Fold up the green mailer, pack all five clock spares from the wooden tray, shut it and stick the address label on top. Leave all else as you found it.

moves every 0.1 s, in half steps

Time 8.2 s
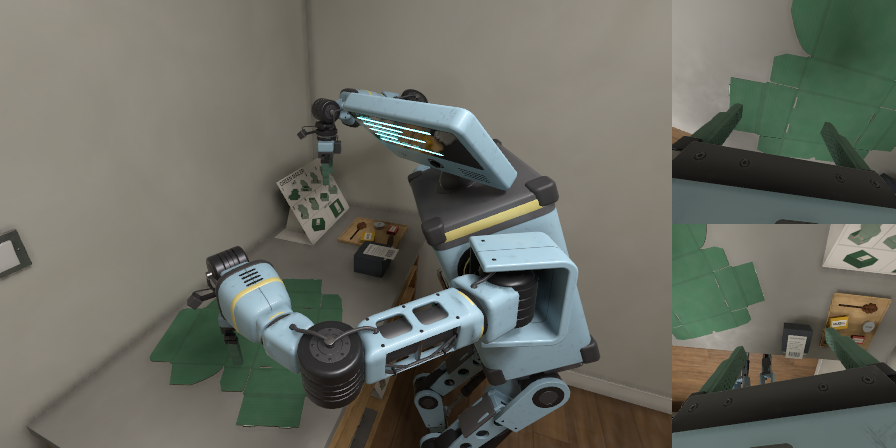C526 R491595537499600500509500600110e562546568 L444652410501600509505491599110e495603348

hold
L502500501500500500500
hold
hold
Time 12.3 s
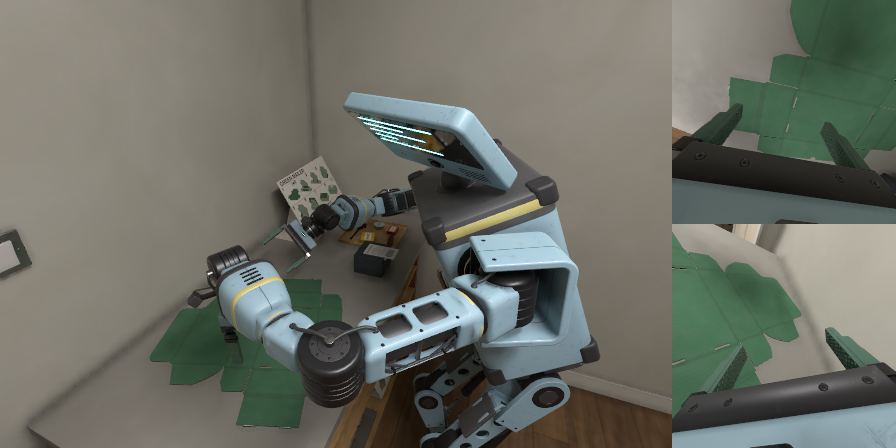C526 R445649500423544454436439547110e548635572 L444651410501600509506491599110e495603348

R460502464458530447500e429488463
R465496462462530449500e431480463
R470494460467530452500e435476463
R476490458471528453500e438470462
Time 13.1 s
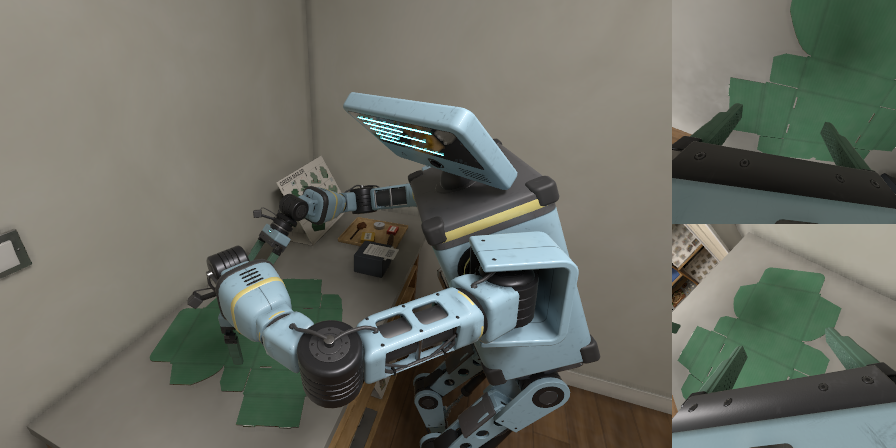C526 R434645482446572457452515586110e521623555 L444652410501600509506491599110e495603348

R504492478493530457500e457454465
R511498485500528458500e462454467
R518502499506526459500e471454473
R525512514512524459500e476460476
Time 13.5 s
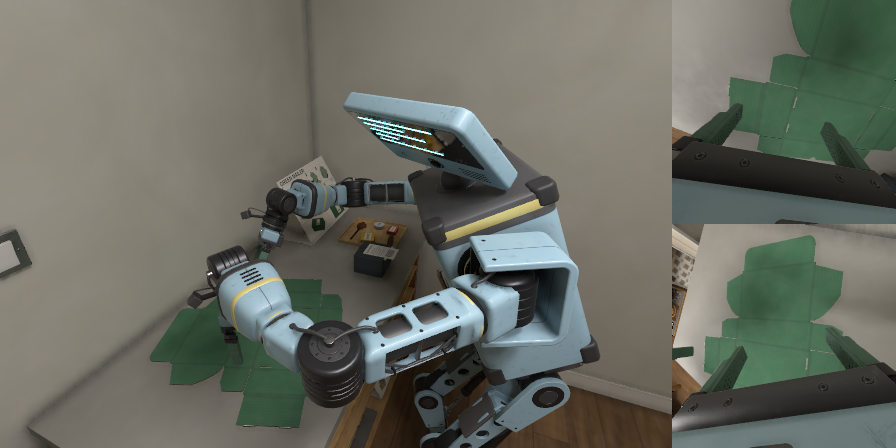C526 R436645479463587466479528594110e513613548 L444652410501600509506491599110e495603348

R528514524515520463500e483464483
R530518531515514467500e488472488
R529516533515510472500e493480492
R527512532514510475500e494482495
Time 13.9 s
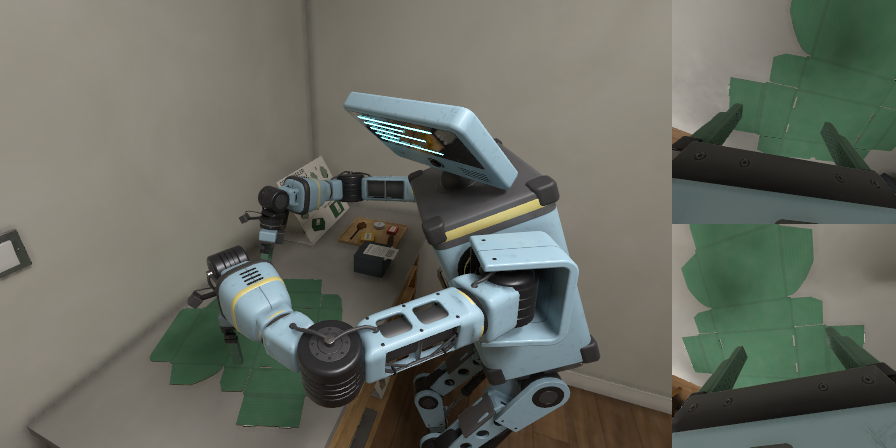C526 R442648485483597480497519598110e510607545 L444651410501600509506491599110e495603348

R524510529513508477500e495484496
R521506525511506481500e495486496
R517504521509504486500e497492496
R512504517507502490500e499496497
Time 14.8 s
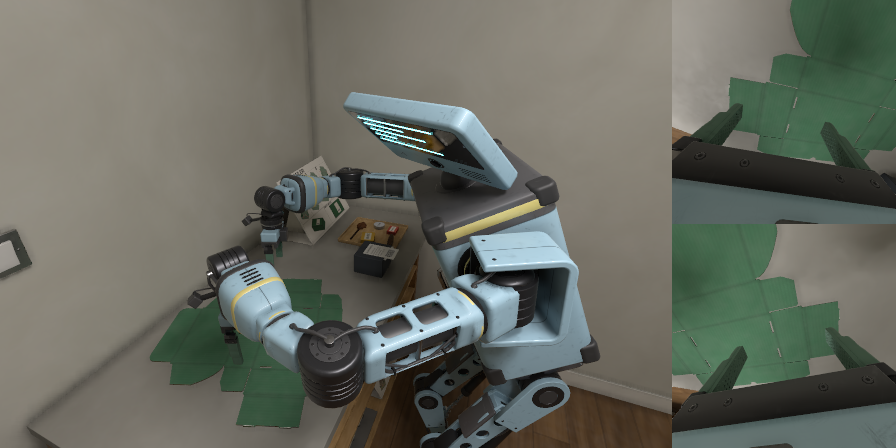C526 R448651493499600491506509599110e509604544 L444652410501600509506491599110e495603348

R477542502500500500460 L476540500500500500460
R455584508500500500460 L454582499500500500460
R447602509501500498460 L445602499500500500460
R450590508 L448590498499500502473
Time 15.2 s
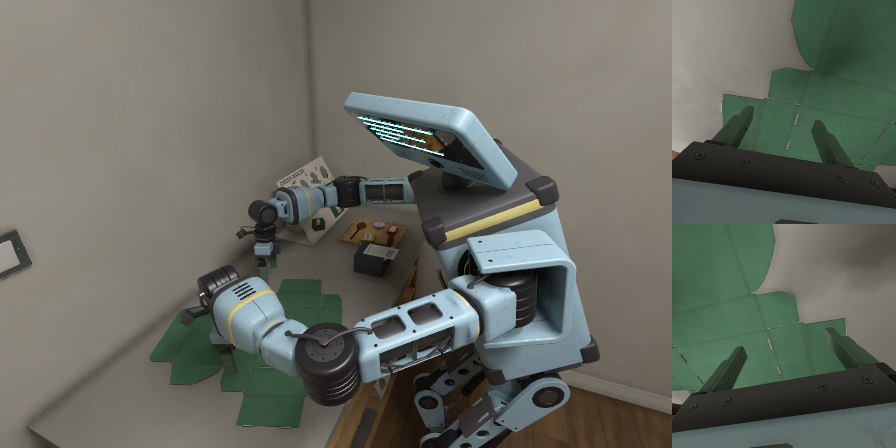C526 R440665494500600491506509599110e507610538 L436666410501600509506491599075e494610354

R471556504 L470554497
L489518499
R500500500499500502463 L498500499
hold
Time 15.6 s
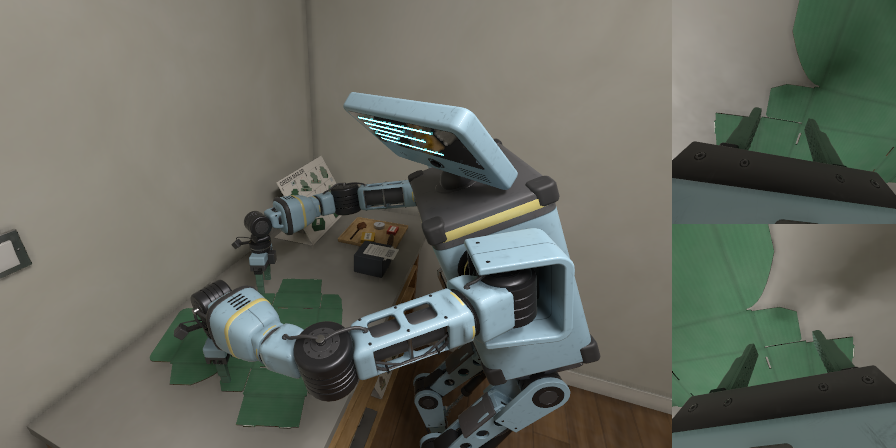C526 R437672494500600491506509599070e506613533 L432673410500600508506492599062e493613358

hold
hold
hold
R500536500502500501500 L500530500
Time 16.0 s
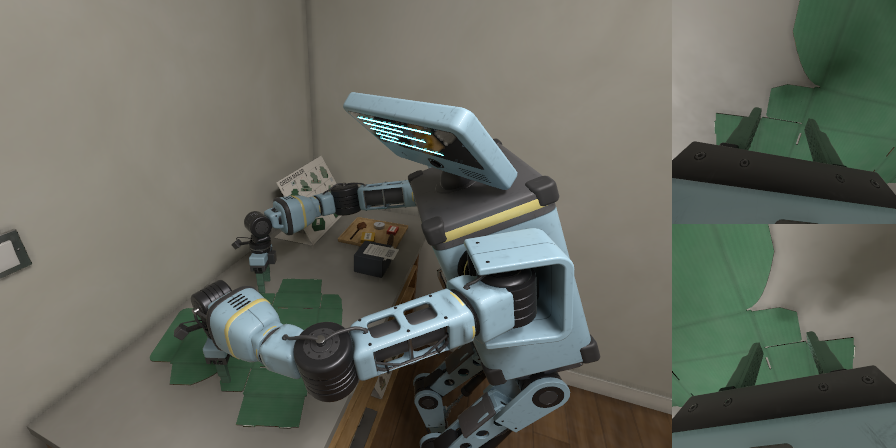C526 R437672494500600491506509599062e506613533 L432673410500600508506492599062e493613358

R500568500503500499500e499524482 L500558500498500499500
R500564500503500499500 L503560499
R498536499 L500542500
R501518498 L503530499
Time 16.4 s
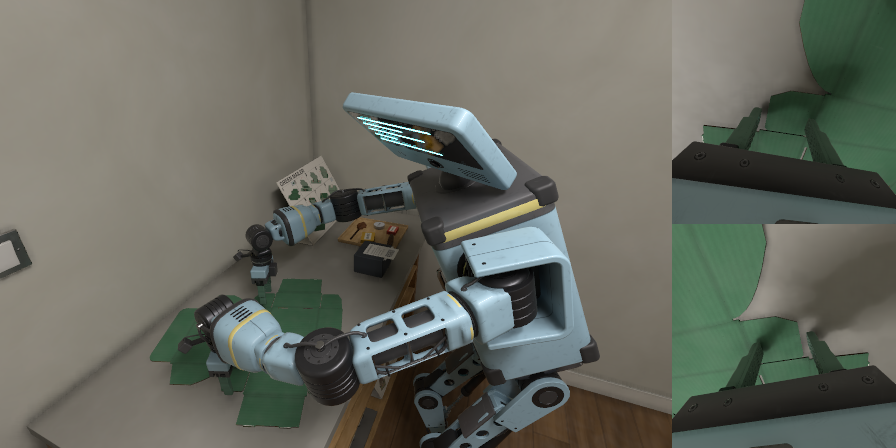C526 R436683494500600492506507600062e506618530 L432683410501600508506492600062e494618361

L502522501497500501500
R503510499 L498512499
L498510499500500500500
hold
hold
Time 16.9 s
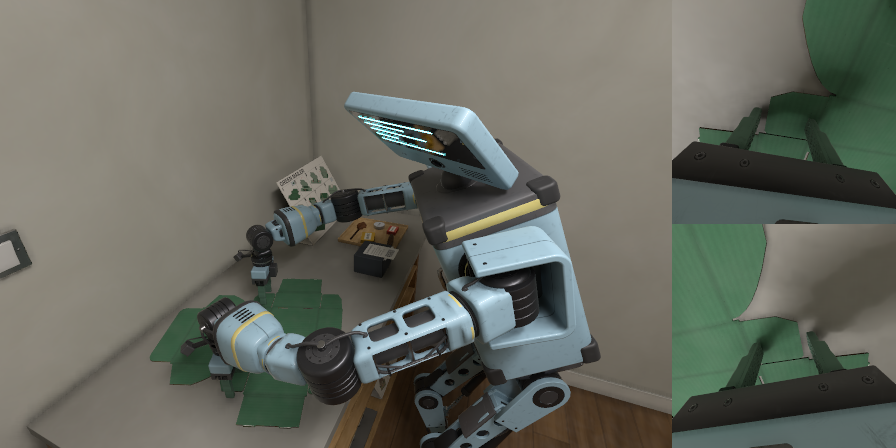C526 R436683494499600494506507600062e506618530 L433686410500600506506494600062e494619361

R500506487 L500506513e498496504
R498502475 L502502523
R498502475496500498500 L502500525
hold
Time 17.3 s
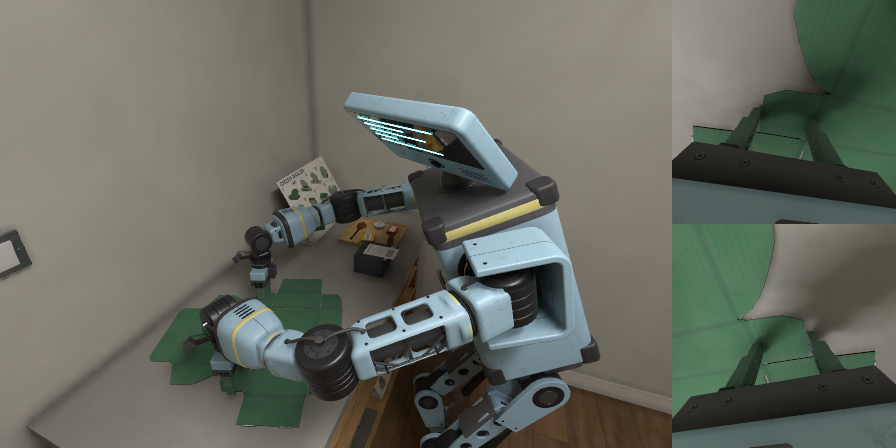C526 R436683492500600494507506600062e505618528 L433686412500600505506495600063e493618363

L500500509
hold
R501498489 L500498509
R501488489 L500488509
R501476489 L499476511
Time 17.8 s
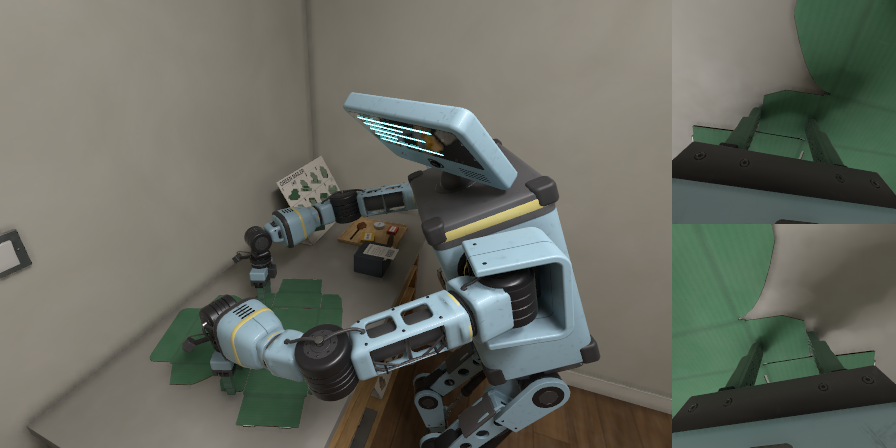C526 R436683492500600494507506600063e505617528 L433686412500600505506495600063e493618363

R501466487496500500500 L500466515506500501500
R501464483493500501500 L501464518507500499500
R499466478491500500500 L501464521507502499500
R498468475491498500500 L502466525509502500500
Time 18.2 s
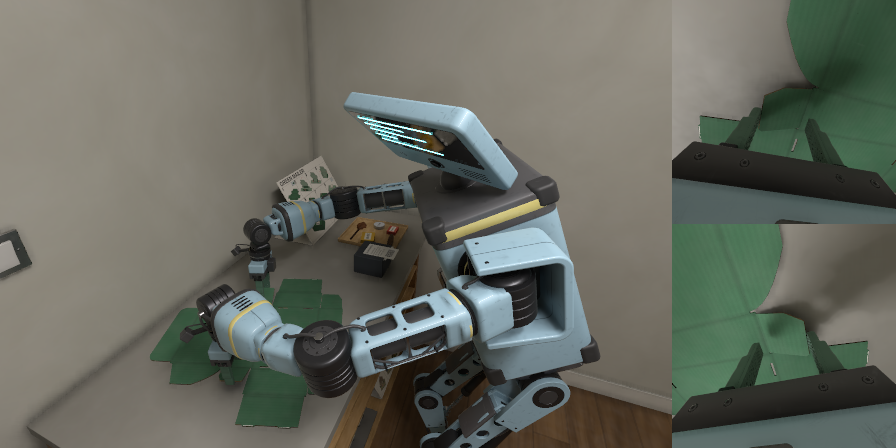C526 R436675491500600492507508599063e505615530 L433678414501600507506492600063e492615362

R498470471491498500500 L503470528511500501500
R498474471488500501500 L503476528512500499500
R499486478 L501488521
hold
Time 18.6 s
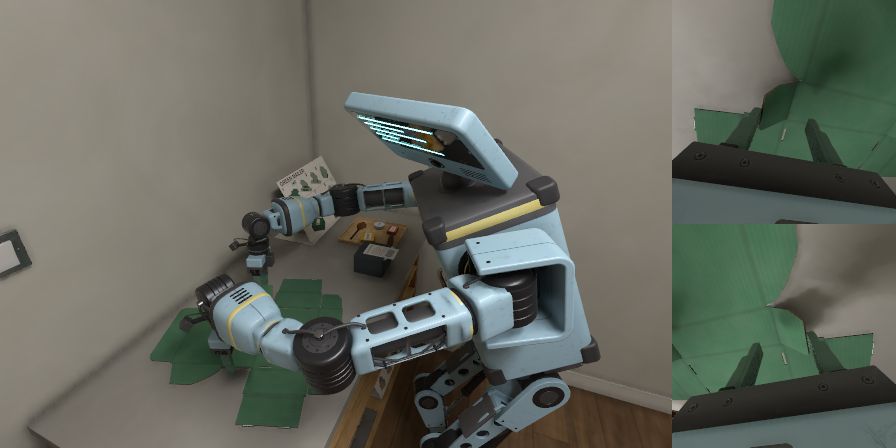C526 R436670487499599487507513599062e505613530 L433672418501599512506488599063e492613362

hold
L501504507
R499504497 L501504503
R502506523494498499500 L498504475507500499500
R503510550489498499500e517504543 L497510450512500499500
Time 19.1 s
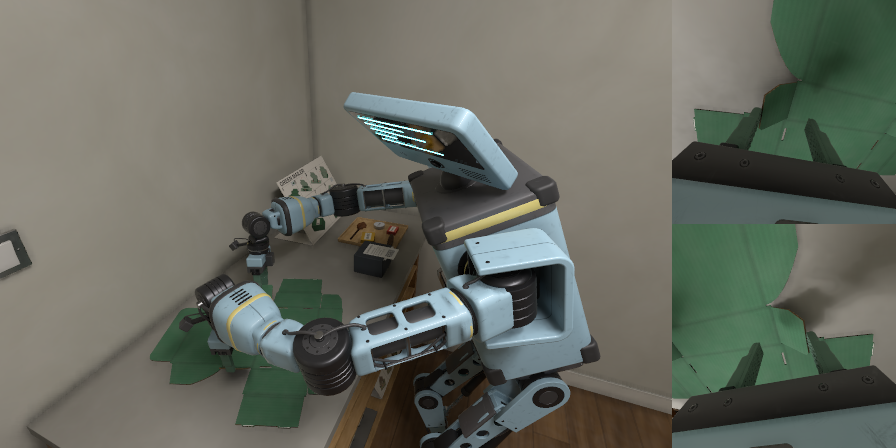C526 R436670488499599486506514599062e505613531 L433672416501599514506486599062e493614360

R502530547488500501500 L498530453511500501500
R502548525490500502500 L500550476509500500500
R502550501491500500500 L500550500507500499500e504520500
R499532484 L500532515506500501500
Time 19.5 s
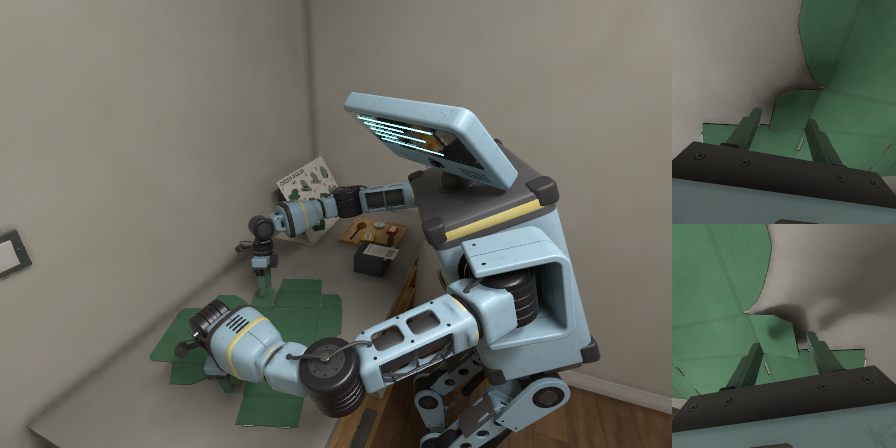C526 R436678495499598478506522597062e508618536 L433681410502598521505479598062e495618355

R498514475496500500500 L500512524504500500500
R499494473496500500500 L503496528504500500500
R498472471491500500500 L504472530511500501500
R497454463484500501500 L504454535518500499500
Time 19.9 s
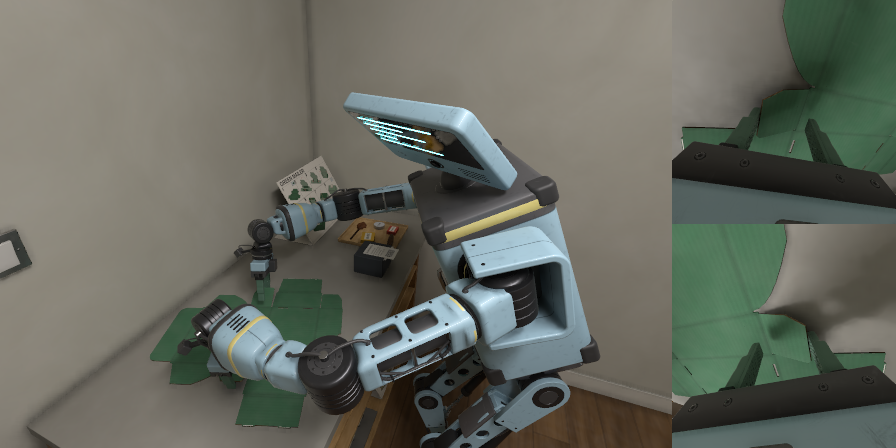C526 R436677489499597474506526596062e508618534 L433680415501597526505474596062e495619357

R498450453479500501500 L503452546519500498500
R497456450479500501492 L502458552519500498492
R496470447481500502500 L503470554519500498500
R496488447482500501486e496502485 L503486550518500499490
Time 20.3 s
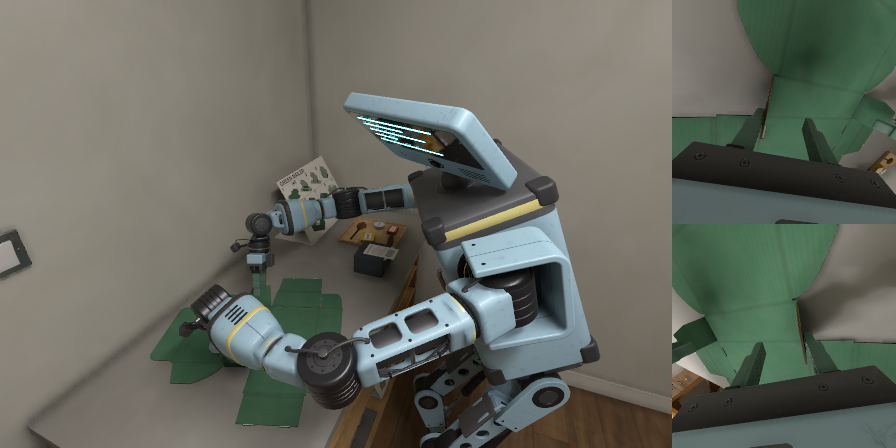C526 R436668479497592460505540592054e507618533 L434671426503592539505461592054e494618358

R497508450485500500500 L504508548515500500500
R496522456490500502500 L502524543511500501500
R499534464495500502500 L503534537
R499540473 L502540529503500499500
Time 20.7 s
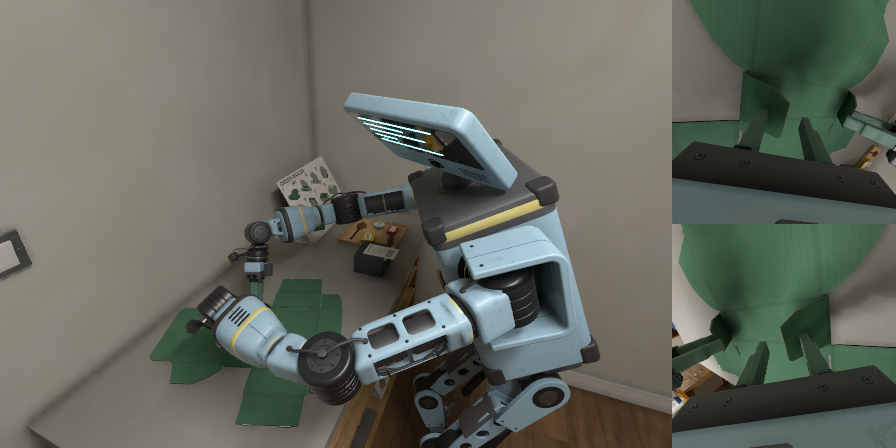C526 R435672469497588453505547588044e506621528 L434674435503589546505454588044e494622363

R499538479 L501538521e501510522
R500532487 L499532513e500506515
R499518493
R500498500501500498500 L500498500497500501500
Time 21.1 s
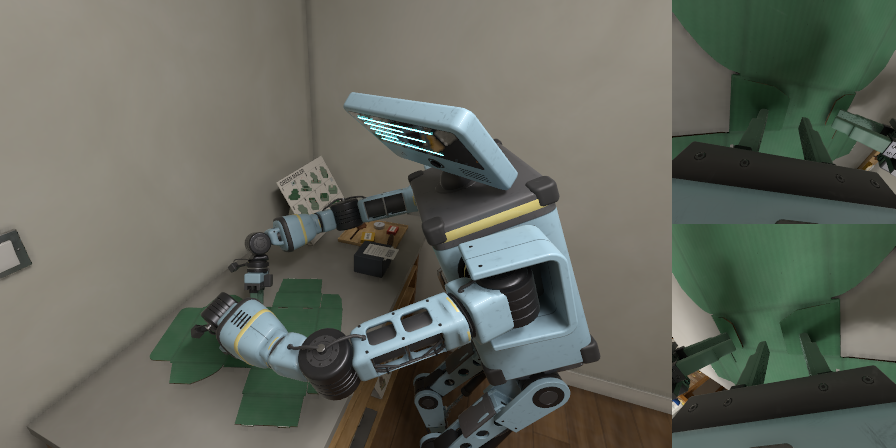C526 R435678466497588453505547588044e506623524 L434681439503588547505453588044e494624367

R500462504507500499500 L500462496491500500500
R501426512516500499518 L501426487484500501518
R519414526523500498500 L517412473479500503500
R541426541526500497500e502448547 L536426455473500501500
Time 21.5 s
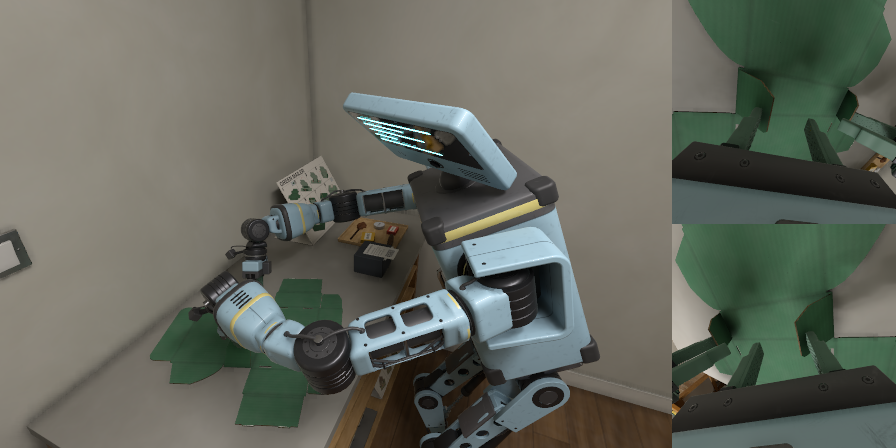C526 R435667468498592461506539592060e505616528 L435670437502592539506461592061e492616364

R565452546525500498500e516462569 L558454446476500500500
R583478545521500499500 L576480445480500500500
R594496544517500497500 L585496445482500501500
R595496542514500498500 L587498446485500500500e526488430
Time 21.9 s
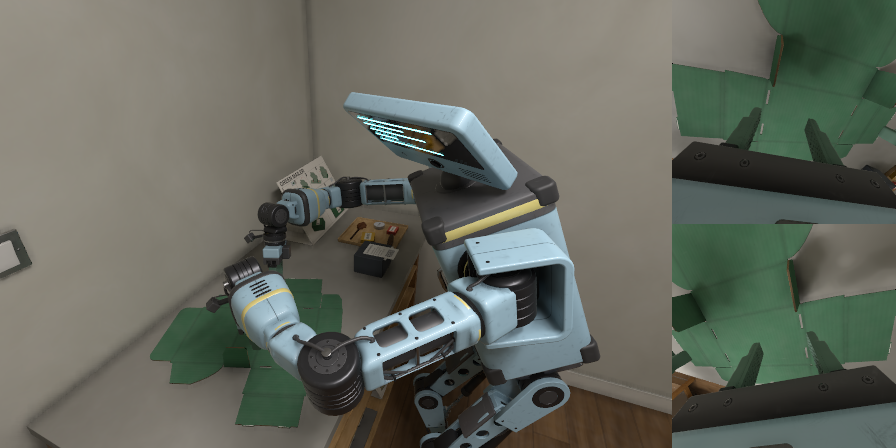C526 R453659479498598479506521597062e510611544 L451661424500598521506479598062e496612349

R595502542514500498500 L589504446485500500500
R596506540514498498500 L591506447485500500500
R598508541514498498500e539494553 L591510447486500498500
R591510538512500497500e537492548 L584510453487500499500
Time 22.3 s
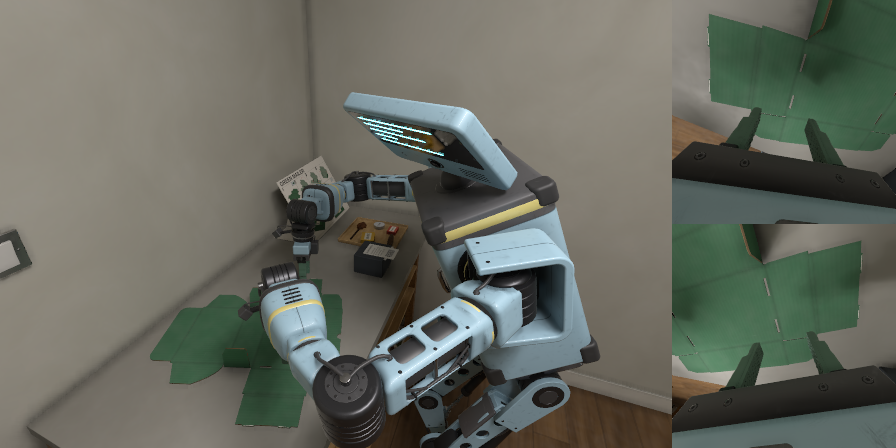C526 R474660488498599490506511599062e519610557 L471662412500599510505490599062e502610336

R556506522 L553506472
R519504507502500496500 L518504491
hold
hold
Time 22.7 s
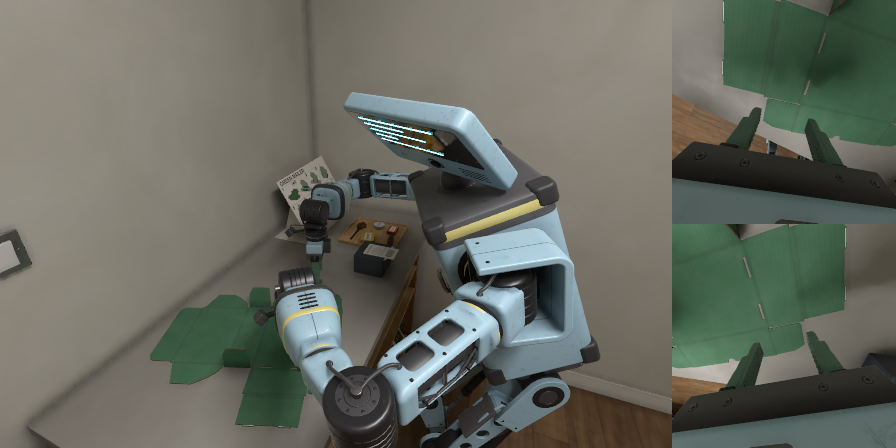C526 R481660491500600492506508600062e522610561 L477663408500600507506493600062e505610332

hold
hold
R519530502 L518532495
R537562502 L533564491498502499500
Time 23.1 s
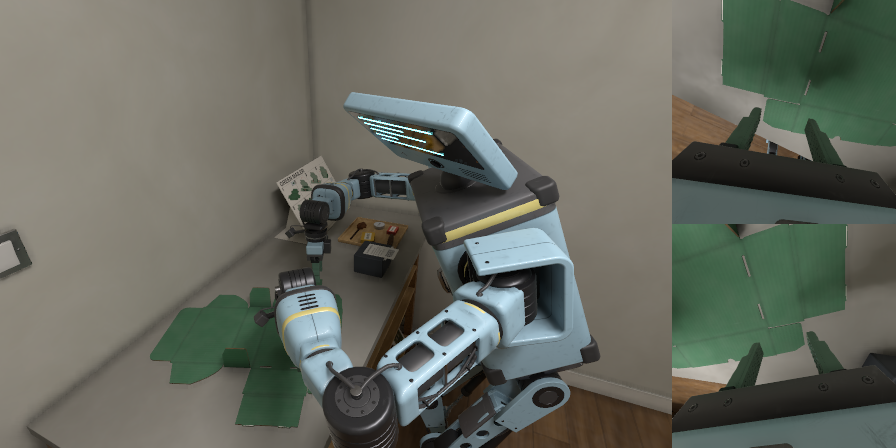C526 R482663491500600493506507600062e522611561 L479665408500600507506493600062e506611332

R541576502 L536576493
R534572503 L529572494
R521562503 L518562495e511522494
R508548502 L508550497e505514498
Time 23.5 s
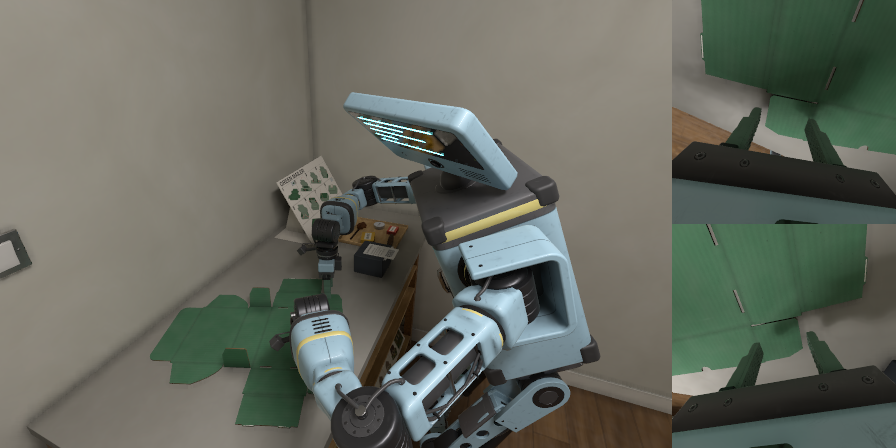C526 R490678491500600492507508600062e526619563 L485681407501600507506493600062e509618330

R502534501 L500534500
R501526498 L502524501
L500512500
R500504500
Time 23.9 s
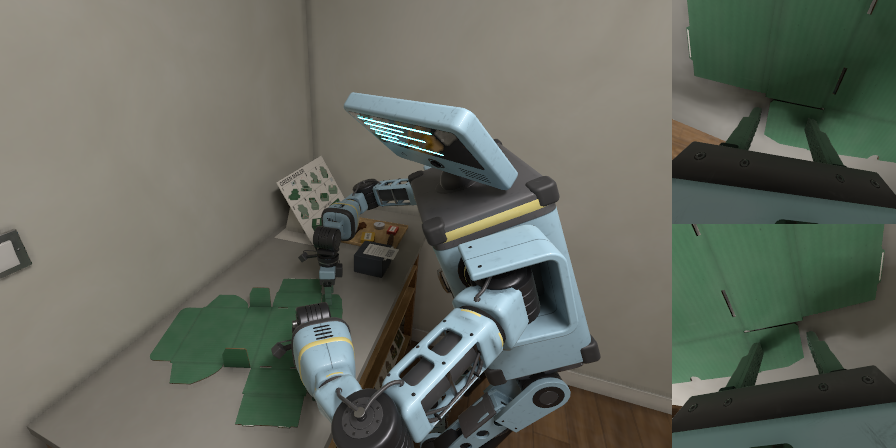C526 R490684491500600493506507600062e527621563 L485685406500600506506494600062e509620330

hold
hold
R500502487500500500500 L502506514
R499502478e485498484 L502502523
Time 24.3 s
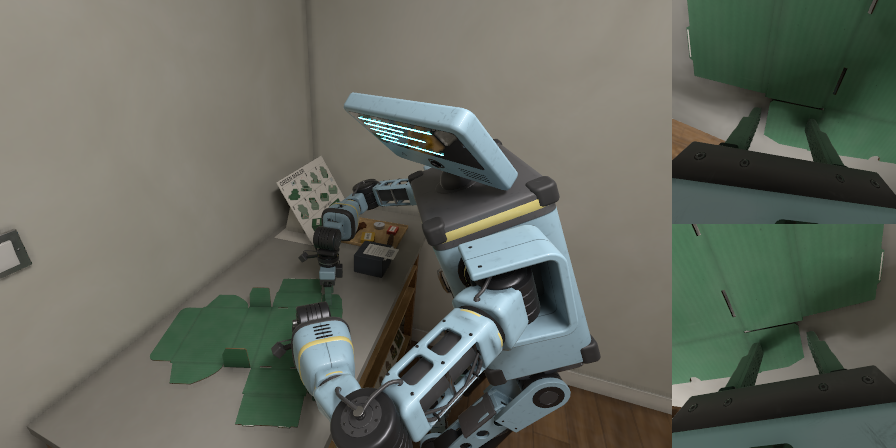C526 R490684491499600493507507600062e526621562 L485685407500600505506495600063e508620331

R499502479 L502500523
hold
hold
R500488491 L500488509
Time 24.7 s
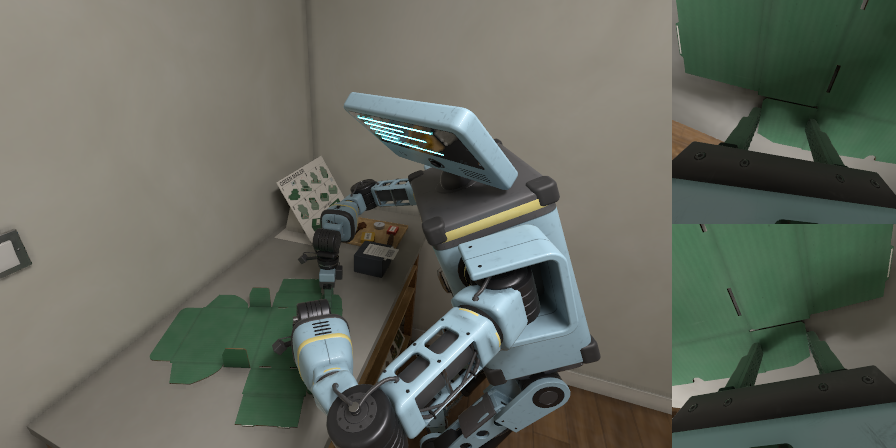C526 R490684489500600494507506600063e525621561 L486685409501600505506495600063e507620333

R498476490 L500474509
R497466488494498499500 L501466512506502501500
R499464484493498501500 L503464517508502502500
R499464479493500501500 L503464521509500500500
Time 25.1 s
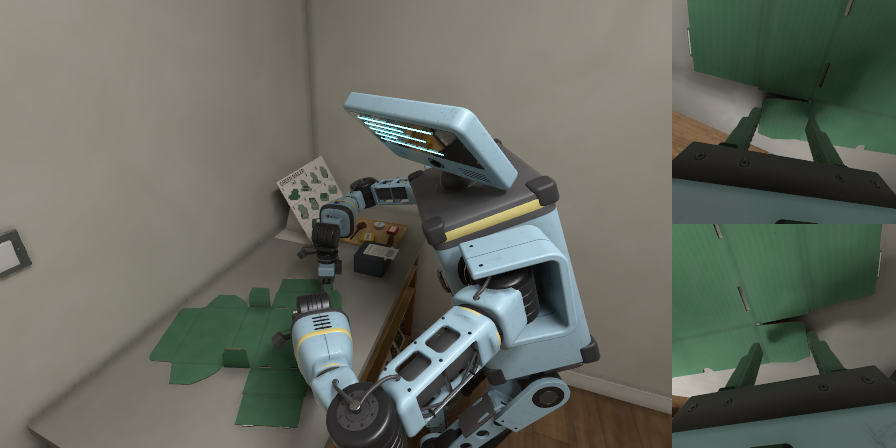C526 R489678488500600493506507600063e524618561 L486679410500600507507493600063e507618332

R500468476491500500500 L502468523
R499470473489500499500 L503470528510500498500
R498474471488500501500 L503474528512502499500
R499486478 L501486521509502500500
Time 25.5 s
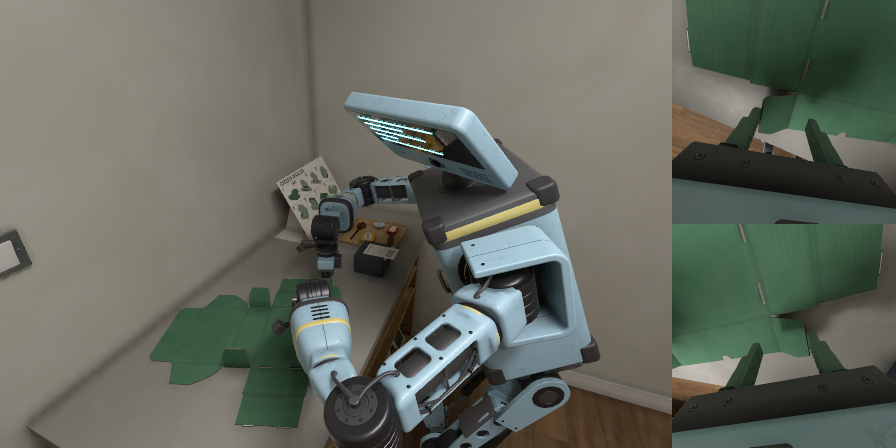C526 R489671484499599489507511599063e523616560 L486672414501599511507489599063e506616333

R499498488494498499500
R501504494 L501502507504500500500
hold
hold
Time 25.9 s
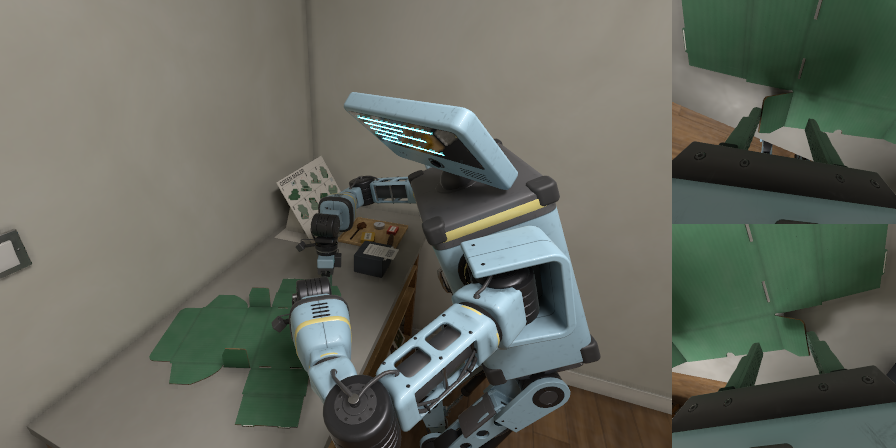C526 R489670483500599487506513599062e523616560 L486671414501599512507488599063e506616333

R502506525493500501500 L498506475507500499500
R504510553488500501500 L496510447512500499500
R504530548488500501500 L496530452512500499500
R504548524489500499500e533514524 L498550475512500499500e531510470
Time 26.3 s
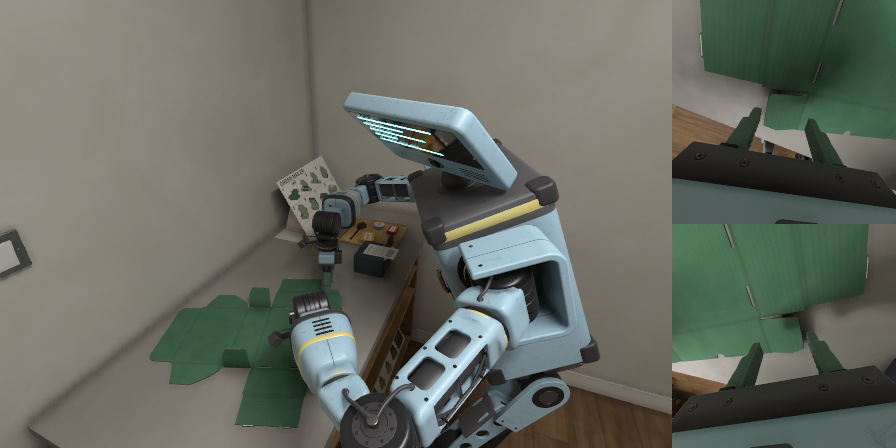C526 R490673491499598482506519598062e530617567 L485675407501598518507482598062e513617325

R499550502493500501500e513516506 L499550497507500499500
R496532485495500502500 L500532515504500500500
R498512475496500500500 L503512526504500500500
R499494473494500499500 L503494528506500501500
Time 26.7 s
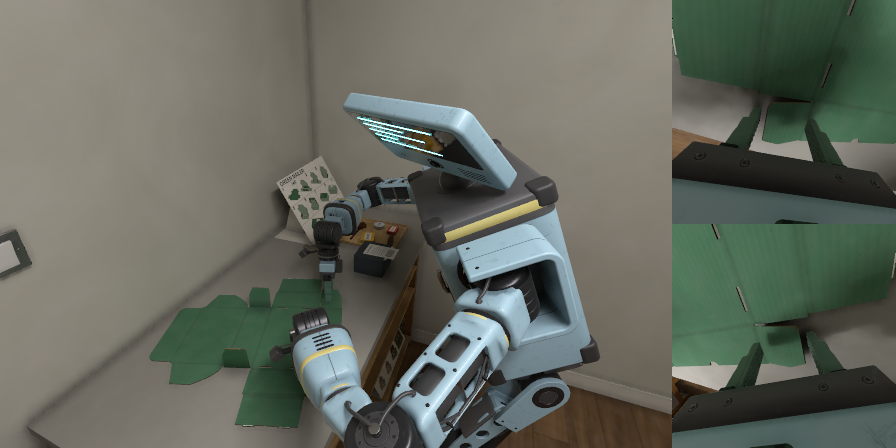C526 R489680489499597477506523597062e531621567 L486682409502597523507477597062e513620325

R498472471488500501500 L502472529511500501500
R497454463484500501500 L504454535516500499500
R497452454482500501500 L505450546519500498500
R495456449481500502492 L503456550519500498492
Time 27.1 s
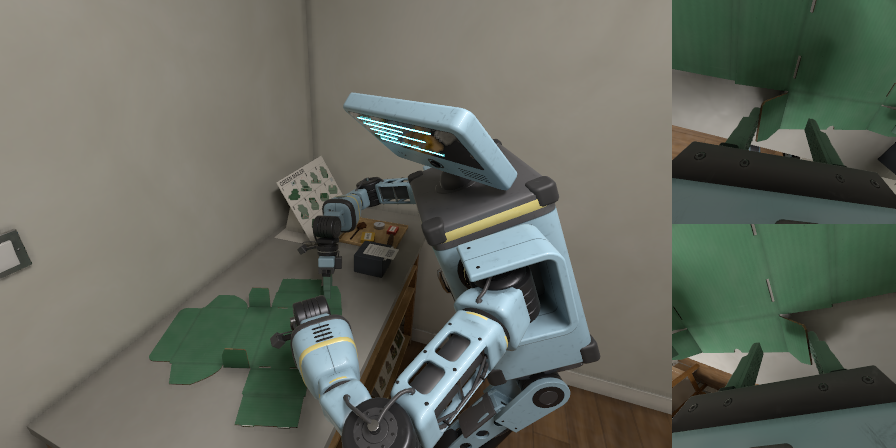C526 R489673483498595469506531595062e530620566 L486675415502595531506469595062e512619326

R496470447481500502500 L502472552519500498500
R497486450482500501490 L502488552518500499482
R498508453485500500500e491514482 L504508548515500500500
R497524454488500501500 L502524543511500501500
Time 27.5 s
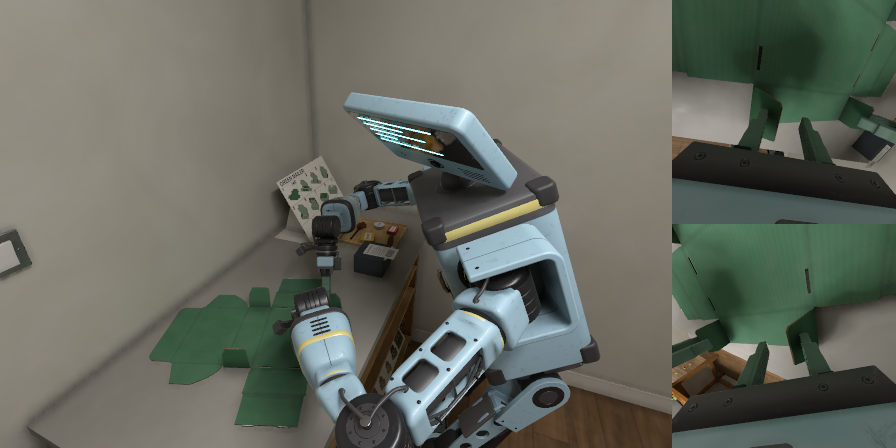C526 R488669470498589455506545589044e527622562 L487671428503590544506456589044e510622330

R497534463 L503534537
R500540471 L502540529503500499500
R499538479 L501538521
R500532487 L501532512e495510511
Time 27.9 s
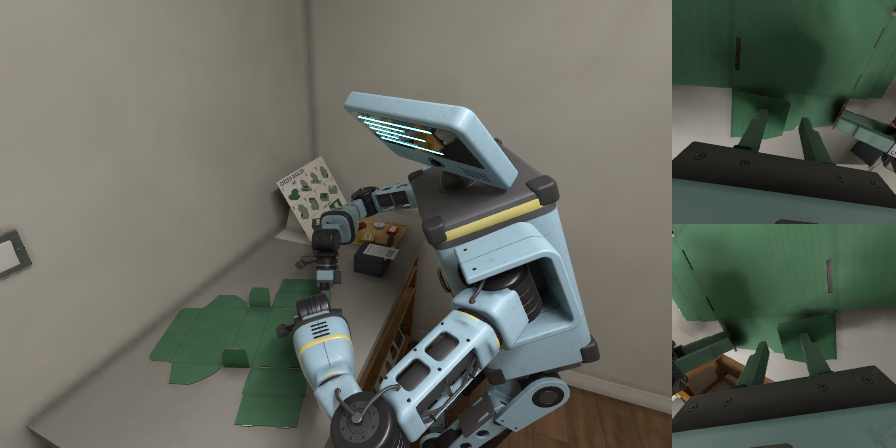C526 R488677463497588453505547588044e525627558 L487678434503588547506453588044e509627335

L502516505e496502505
R500496500 L500496500
R500460504507500499500 L500462496493500501500
R499426513516498499500e475450497 L498424490484500501540
